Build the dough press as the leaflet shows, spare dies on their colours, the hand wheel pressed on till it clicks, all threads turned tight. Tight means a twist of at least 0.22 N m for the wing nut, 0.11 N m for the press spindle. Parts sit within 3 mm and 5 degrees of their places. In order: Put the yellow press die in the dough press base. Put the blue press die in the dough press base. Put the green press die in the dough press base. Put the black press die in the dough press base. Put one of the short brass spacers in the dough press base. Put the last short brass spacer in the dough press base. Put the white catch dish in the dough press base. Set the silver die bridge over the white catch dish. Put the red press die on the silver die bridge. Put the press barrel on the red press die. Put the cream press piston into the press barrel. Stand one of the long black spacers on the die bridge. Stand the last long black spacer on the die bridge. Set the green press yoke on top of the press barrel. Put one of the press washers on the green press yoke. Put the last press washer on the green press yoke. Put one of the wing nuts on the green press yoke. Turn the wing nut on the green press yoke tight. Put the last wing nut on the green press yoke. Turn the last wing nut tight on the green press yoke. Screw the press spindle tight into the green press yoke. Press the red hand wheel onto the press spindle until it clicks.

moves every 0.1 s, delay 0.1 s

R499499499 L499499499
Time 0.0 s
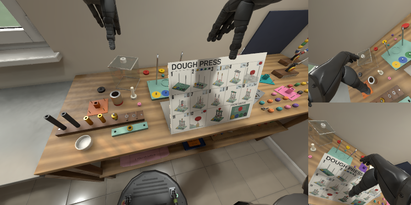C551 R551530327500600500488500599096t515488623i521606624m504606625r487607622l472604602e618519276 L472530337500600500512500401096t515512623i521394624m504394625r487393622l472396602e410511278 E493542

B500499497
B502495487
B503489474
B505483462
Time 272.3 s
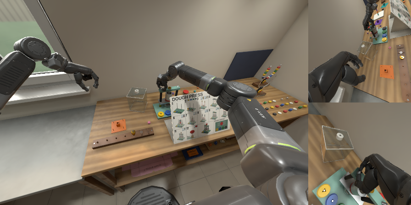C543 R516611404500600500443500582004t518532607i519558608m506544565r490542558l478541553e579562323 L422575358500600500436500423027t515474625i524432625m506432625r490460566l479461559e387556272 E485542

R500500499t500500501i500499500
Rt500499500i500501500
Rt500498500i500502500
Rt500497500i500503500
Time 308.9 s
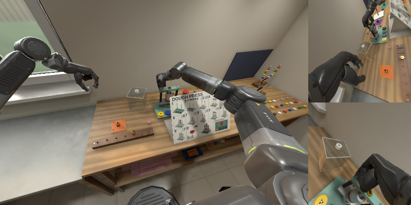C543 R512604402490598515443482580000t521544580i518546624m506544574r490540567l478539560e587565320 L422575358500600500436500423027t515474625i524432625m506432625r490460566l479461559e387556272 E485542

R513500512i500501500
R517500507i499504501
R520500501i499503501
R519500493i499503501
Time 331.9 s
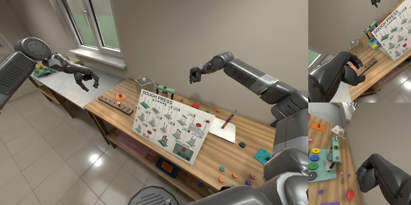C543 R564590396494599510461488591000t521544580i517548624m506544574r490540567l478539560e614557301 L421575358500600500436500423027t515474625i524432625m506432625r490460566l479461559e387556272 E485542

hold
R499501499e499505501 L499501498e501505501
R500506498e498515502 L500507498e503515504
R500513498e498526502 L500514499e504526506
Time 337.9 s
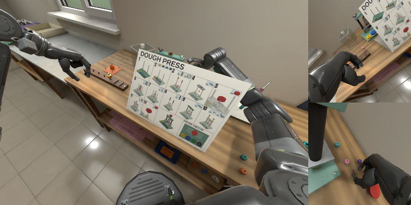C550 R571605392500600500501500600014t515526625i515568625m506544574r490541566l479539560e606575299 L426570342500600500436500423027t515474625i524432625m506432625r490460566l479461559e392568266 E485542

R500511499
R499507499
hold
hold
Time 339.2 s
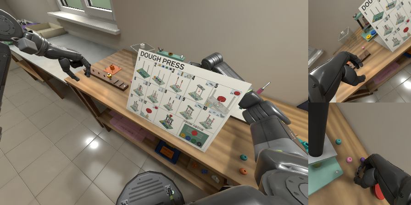C550 R571610392500600500502500600010t515529625i515565626m506544574r490541566l479539560e606577298 L426570342500600500436500423027t515474625i524432625m506432625r490460566l479461559e392568266 E485542

Rt500505500i501493500
Rt500505500i501494500
Rt500501499i500496499
Rt500505498i501493497m500500499r500500499l500500499
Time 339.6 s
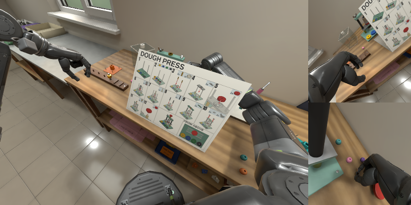C550 R571610392500600501502499600004t515533625i516561627m506544575r490541566l479539560e606577298 L426570342500600500436500423027t515474625i524432625m506432625r490460566l479461559e392568266 E485542

Rt501510497i502489496m500500497r500500497l500500497
Rt501515495i502487495l501500497
Rm500500497r500500497
Rt502513496m500500497r500500497l501501497
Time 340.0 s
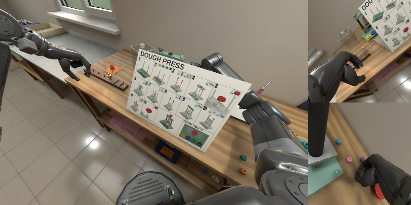C550 R571610392500600500502500600003t514534624i516559625m506544572r490541564l479539557e606577298 L426570342500600500436500423027t515474625i524432625m506432625r490460566l479461559e392568266 E485542

Rm500500497
Rm500500497r500500497l500500498
Rt503513496i502488496m500500497r500500497l500500498
hold
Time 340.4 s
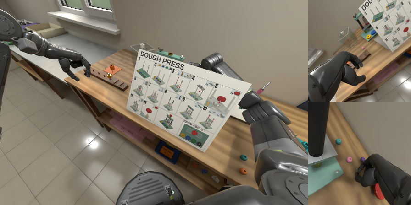C550 R571610392500600500502500600003t514534624i516559625m506544568r490540560l479540554e606577298 L426570342500600500436500423027t515474625i524432625m506432625r490460566l479461559e392568266 E485542

R500494498500499500500m500500497r500501497l500501498
R501487496500497500500
R504478492500493500500t503513496m500500497l500501498
R507474486500487500500
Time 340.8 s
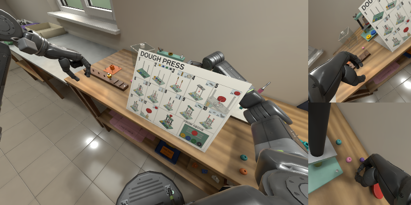C550 R571607391500600500500500600003t514534624i516559625m506544565r490541557l478541552e607576298 L426570342500600500436500423027t515474625i524432625m506432625r490460566l479461559e392568266 E485542

R509473481500483500500m500501498r499501499l500501499
R511472478500482500500
R510472478499482501500
R510473479499482501500
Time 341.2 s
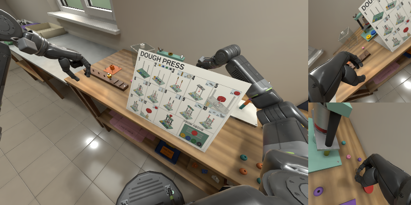C550 R575597384500600500477500597003t515534624i516559625m506545563r490542556l478542551e613572294 L426570342500600500436500423027t515474625i524432625m506432625r490460566l479461559e392568266 E485542

R508477483500484500500
R507481486500488500500
R503488491500493500500
R501493495
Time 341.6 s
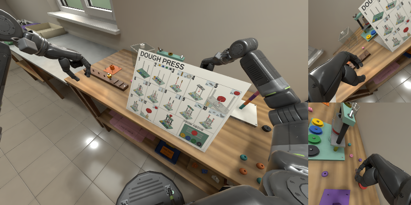C550 R579589378500600500458500591003t515534624i516559625m506545563r490542556l478542551e618568290 L426570342500600500436500423027t515474625i524432625m506432625r490460566l479461559e392568266 E485542

R499498498500499500500
hold
hold
R500498499
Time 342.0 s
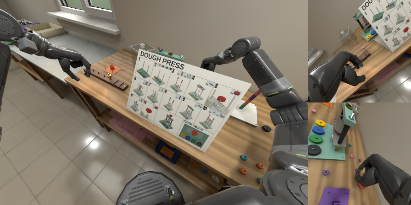C550 R579588377500600500456500590003t515534624i516559625m506545563r490542556l478542551e619568289 L426570342500600500436500423027t515474625i524432625m506432625r490460566l479461559e392568266 E485542

R500494499e499496501 L499494498501500500500e502497500
R499487498e497492501 L500487498e504491499
R499479498e495487500 L500480498e506482498
R500474498t504513496r500501500e493484500 L500475498e507476498
R500471498e492481501 L499471498e508473499
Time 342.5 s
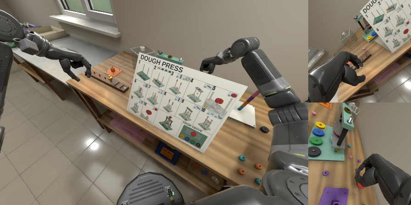C549 R578588379500600500456500590003t515534624i516559625m506545563r490542556l478542551e617568291 L426569344500600500436500423027t515474625i524432625m506432625r490460566l479461559e392568267 E485542

R499471498500500500500e492480502 L499471499e508473499
R499474499e493480501 L499475499e507475498
R499477500e494480500 L500478499e506476498
R499479499e495480499 L500480499e506478497
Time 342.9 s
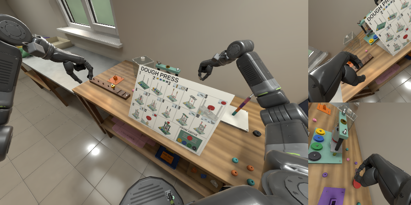C547 R577587384499600500456500590003t516534624i516559625m506545563r490543556l478542551e613571297 L424569349500600501436501423027t515474625i524432625m506432625r490460566l479461559e394568272 E485542

R499477499e495480500 L499478499e506476498
R499478499e495480500 L499478499e505477498
R500478499e495480500 L499478499e505478498
R499479499e495481500 L499479499e505478498
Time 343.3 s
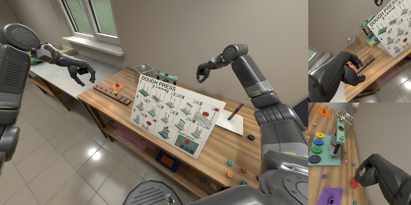C545 R575589388500600500456500590003t516534624i516559625m506545563r490543556l478542551e610573301 L423571353500600500436500423027t515474625i524432625m506432625r490460566l479461559e395568275 E485542

R499477499e495480500 L499478499e505477499
R499478499e495479500 L499478499e505477499
R499477499e495479501 L499478499e505477499
R499477499e495479501 L499478499e505477500
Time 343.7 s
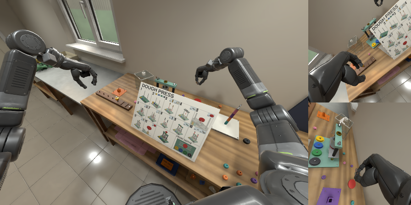C544 R575590391500600500456500590003t516534624i516559625m506545563r490543556l478542551e608575304 L422572356500600500436500423027t515474625i524432625m506432625r490460566l479461559e396569278 E485542

R499480499e495481500 L499481499e504479499
R499486499e496485500 L499486499e504484499
R499492499e496493501 L499492499500500500500e503492501
Re497500502
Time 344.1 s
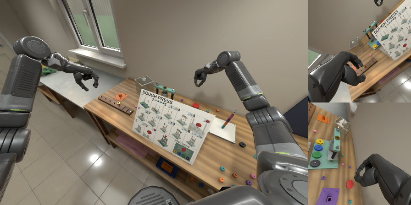C543 R574593394500600500456500590003t516534624i516559625m506545563r490543556l478542551e606578305 L421575358500600500436500423027t515474625i524432625m506432625r490460566l479461559e397571279 E485542

Rt501513496
R500496498500500500500
hold
hold
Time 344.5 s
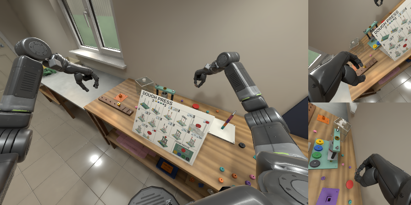C543 R574593394500600500456500590003t515534624i516559625m506545563r490543556l478542551e605578305 L421575358500600500436500423027t515474625i524432625m506432625r490460566l479461559e398571279 E485542

L499499498
R499498499e506490499
Re512482496
Re513480495
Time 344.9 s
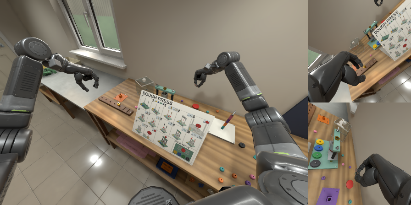C543 R574593394500600499456500590003t515534624i516559625m506545563r490543556l478542551e606577305 L421575358500600500436500423027t515474625i524432625m506432625r490460566l479461559e397572279 E485542

R499498498500500500500e511480496
Re509480497
Re508481497
Re507481497
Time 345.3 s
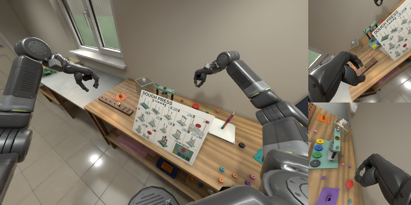C543 R574593394500600499456501590003t515534624i516559625m506545563r490543556l478542551e611568303 L421575358500600500436500423027t515474625i524432625m506432625r490460566l479461559e397571279 E485542

Re506482497
Re505482497
Re503484499
Re503484498
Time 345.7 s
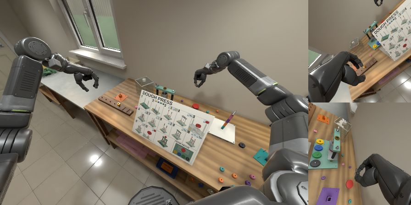C543 R574593394500600499456501590003t515534624i516559625m506545563r490543556l478542551e613561302 L421575358500600500436500423027t515474625i524432625m506432625r490460566l479461559e397571279 E485542

Re502485499
Re502482499
Re501484500
Re501486500
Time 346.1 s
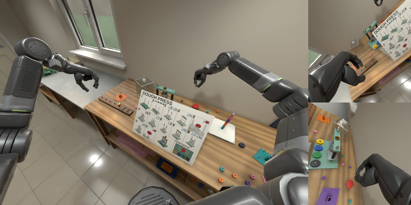C543 R574593394500600499456501590003t515534624i516559625m506545563r490543556l478542551e615554301 L421575358500600500436500423027t515474625i524432625m506432625r490460566l479461559e397571279 E485542

hold
hold
hold
hold
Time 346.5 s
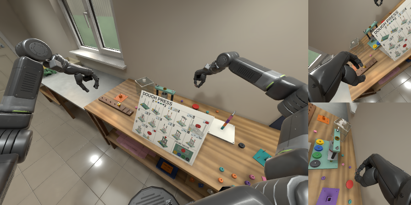C543 R574594394500600499456501590003t515534624i516559625m506545563r490543556l478542551e615552301 L421576358500600500436500423027t515474625i524432625m506432625r490460566l479461559e397572279 E485542

R498498499
R490500500500498500500
R479501501500496500500
R466504503500494500500e487499514
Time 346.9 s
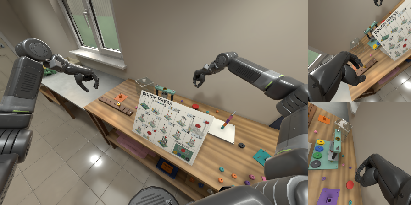C543 R572594394500600499455501589003t515534624i516559625m506545563r490543556l478542551e614552302 L421576358500600500436500423027t515474625i524432625m506432625r490460566l479461559e397572279 E485542

R456505505501493500500e482498519
R451506507501492500500
R448506507501491500500
R449506506501491500500t503514496i502489497
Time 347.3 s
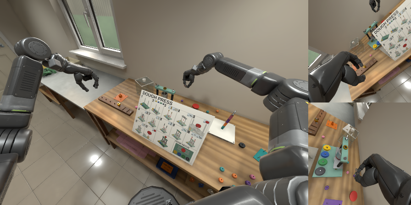C543 R555596397500600500446500584003t515534624i516559625m506545563r490543556l478542551e608551308 L421575358500600500436500423027t515474625i524432625m506432625r490460566l479461559e397571279 E485542

R454507505501492500500
R466508503500494500500
R480509502500497500500t503512496i502487495
R491506500
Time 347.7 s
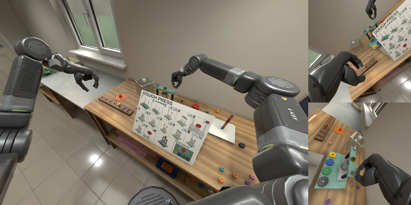C543 R538600399500600500438500578003t516535624i516560626m506545563r490543556l478542551e598553315 L422575358500600500436500423027t515474625i524432625m506432625r490460566l479461559e398571279 E485542

hold
hold
hold
hold
R500498499501499500500
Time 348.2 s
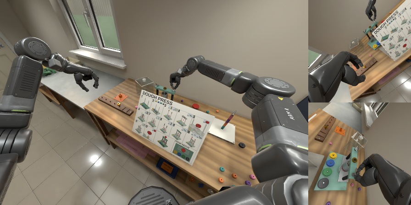C543 R537601399500600500438500578003t516535624i516559625m506545563r490543556l478542551e596554316 L421575358500600500436500423027t515474625i524432625m506432625r490460566l479461559e397572279 E485542

R500499498503499500500
R500499498505500501500
R500499498506500501500e506498497
R501499498
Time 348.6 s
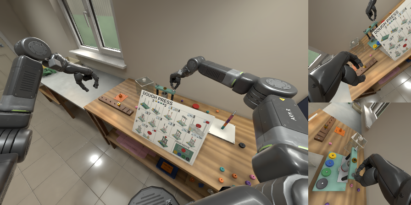C543 R537601399499600503437497578003t516535624i516559625m506545563r490543556l478542551e598554315 L421575358500600500436500423027t515474625i524432625m506432625r490460566l479461559e398571279 E485542

R500500498502500500500
R500502499
R499504499
R499504499
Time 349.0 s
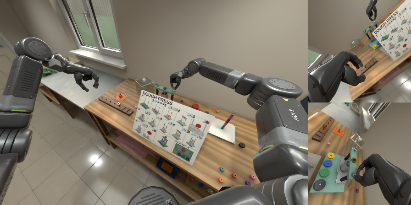C543 R537602399499600507437494577003t516535624i516559625m506545563r490543556l478542551e599553314 L421575358500600500436500423027t515474625i524432625m506432625r490460566l479461559e398571279 E485542

R500504498
R500504498
R500504499
R499504499
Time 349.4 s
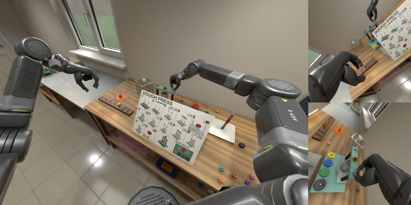C543 R537604399499600507437494578003t516534624i516559625m506545563r490543556l478542551e599554314 L421575358500600500436500423027t515474625i524432625m506432625r490460566l479461559e398571279 E485542

R499504499
R500503498
hold
hold
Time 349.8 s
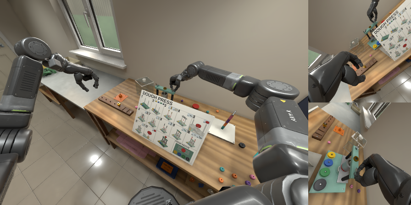C543 R537606399499600507437494577003t516534624i517559625m506545563r490543556l478542551e599555314 L421575358500600500436500423027t515474625i524432625m506432625r490460566l479461559e398571279 E485542

hold
R500500499t500506498i500493498
Rt500499500i500499500
Ri500501500
R500500499t500499500i500502500
Rt500498500i500502500
Rt500497500i500502500
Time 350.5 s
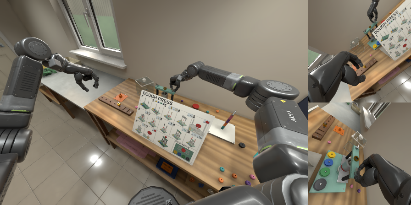C543 R537607399499600507437494578005t516533624i516562626m506545563r490543556l478542551e599555314 L421575358500600500436500423027t515474625i524432625m506432625r490460566l479461559e398571279 E485542

Rt500493500i500506500m500498503r500499502l500499503
R499497499t499494500m500499503r500498506
R499490499i499504499m500499507r500499505l501498506
R500482499501500500500m500499507l500499503
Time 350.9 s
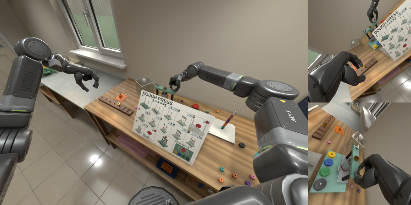C543 R537607399499600507437494578013t516527624i516567626m506544565r490541559l478541553e599555314 L421575358500600500436500423027t515474625i524432625m506432625r490460566l479461559e398571279 E485542

R503481503503500503500i499500500m500500503r500500502l500500503
R507486507504500506500m500500502r500500502l500500502
R508493508504500507500m500500502r500500502
R507497507504500506500m500500502r500500502l501500501
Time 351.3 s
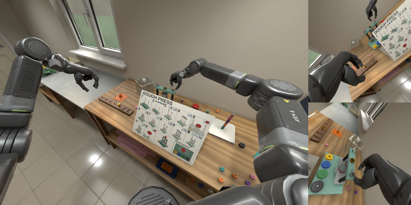C543 R538601401495599510437489577015t515526624i515569625m506543571r490541563l478540557e600555314 L421575358500600500436500423027t515474625i524432625m506432625r490460566l479461559e398571279 E485542

R503498503502500504500m500500502l501500501
R501499500m500501502
Rr500499501
Rl500499501
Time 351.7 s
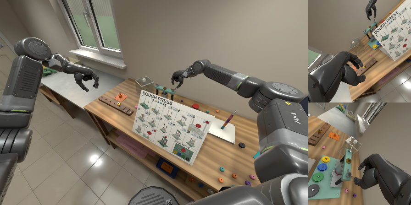C543 R540600403489599513438483577015t515526624i515568625m507543573r490541565l479540559e601556313 L421575358500600500436500423027t515474625i524432625m506432625r490460566l479461559e397571279 E485542

Rr500499501
hold
Ri500501500
Rt515505501i500511501m499499504r500500501
Rt539524492i500534497m498509530r500500517l501499504
Rt549544477i503558484m496551551r497527548l497508529
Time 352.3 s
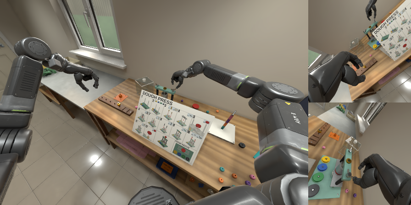C543 R540600403489599513438483577016t525528625i515576626m506543578r490540567l478539560e601556313 L421575358500600500436500423027t515474625i524432625m506432625r490460566l479461559e398571279 E485542

Rt534557461i509555477m497596530r492579546l487542544
Rt501558456i509535480m500593497r493597514l479576523
Rt487537471i508514488r496574483l482570498
Rt490514490i504505494m502516489r500523488l495537487
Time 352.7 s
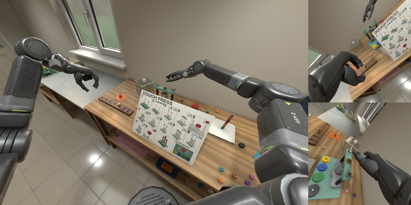C543 R540600403489599513438483577028t567596578i523637604m503640613r483625613l461596603e601556313 L421575358500600500436500423027t515474625i524432625m506432625r490460566l479461559e398571279 E485542

Rt500497504i499493506m500501500r501503497l501512491
Rt498485511i491464523m499462518r501479512l502497502
Rt488472513i490430526m500414505r504431509l506462513
Rt475461506i495421513m502408469r506409475l514428495
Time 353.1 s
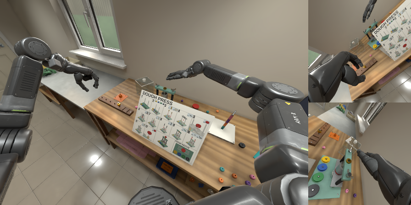C543 R540600403489599513438483577012t557593584i519617619m503623622r484623613l461614594e601556313 L421575358500600500436500423027t515474625i524432625m506432625r490460566l479461559e398571279 E485542

Rt468459495i500449501m503441450r506432450l516432467
Rt476470492r503474455l505463461
Rt488485495i500496499l505492477
Ri501497499m500500496r500500494l503500491
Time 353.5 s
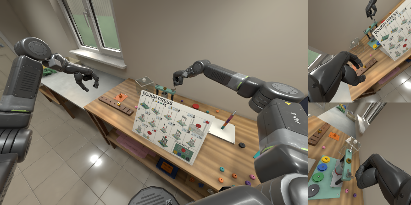C543 R540600403489599513438483577000t526547584i517552626m506544577r490540569l476538567e601556313 L421575358500600500436500423027t515474625i524432625m506432625r490460566l479461559e398571279 E485542

Rt499499499m500500498l501500495
R499502499t498498499i500498499
R499505499501499500500t497498498i500499500
R499507499t498499499i500499500
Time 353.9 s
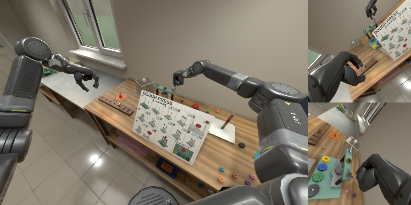C543 R540601403489599513438483577000t522545581i517548624m506544574r490540566l478538560e601556313 L421575358500600500436500423027t515474625i524432625m506432625r490460566l479461559e398571279 E485542

R500506498
R500507498
R500507498
R503504494
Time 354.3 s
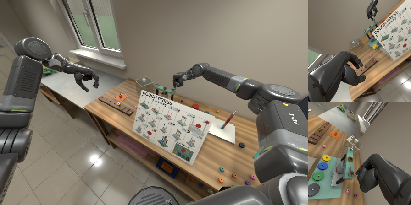C543 R540605403489598514438483576000t521544580i517548624m506543574r490540566l478538560e602558313 L421575358500600500436500423027t515474625i524432625m506432625r490460566l479461559e398571279 E485542

R506500490
R506499487
R503498488
R499492494
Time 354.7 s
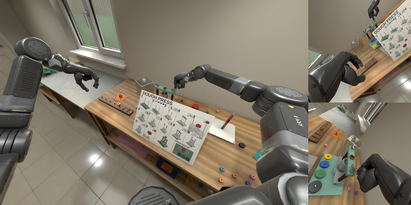C543 R542605400489598514438482576000t521544580i517550625m506543574r490540566l478538560e605558310 L421575358500600500436500423027t515474625i524432625m506432625r490460566l479461559e398571279 E485542

R495485500e497492502
R489483501i500497499
R484487497
R480495492
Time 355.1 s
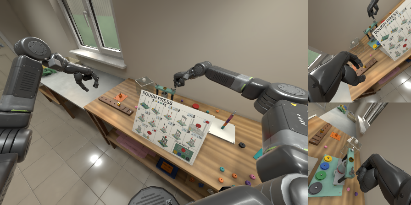C543 R540601400489598514438482576000t521544580i517547624m506543574r490540566l478538560e604556310 L421575358500600500436500423027t515474625i524432625m506432625r490460566l479461559e397571279 E485542

R481502490i500501500
R487510493
R494515500
R500512507i500502501
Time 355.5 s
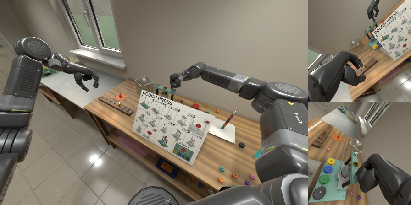C543 R534603398489598514438482576000t521544580i518546624m506543574r490540566l478538560e603556312 L421575358500600500436500423027t515474625i524432625m506432625r490460566l479461559e398571279 E485542

R504505511i500502501
R508499512i500502501
R513499510i499503501
R518500505i499503501
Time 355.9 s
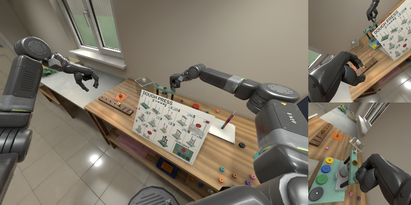C543 R535605402489598514437482576000t521544580i518546624m506543574r490540566l478538560e601558314 L421575358500600500436500423027t515474625i524432625m506432625r490460566l479461559e398571279 E485542

R520500499i499502501
R518500491
R512498486
R504491490i500498499e506494496
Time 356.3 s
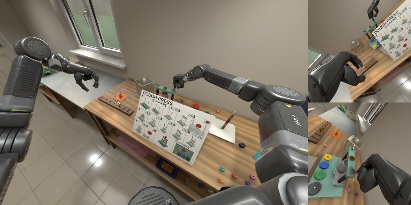C543 R541605401489598514438482576000t521544581i517551625m506543574r490540566l478538560e603558311 L422575358500600500436500423027t515474625i524432625m506432625r490460566l479461559e398571279 E485542

R497484497i500497499e498491502
R489482500
R483488497
R480495492
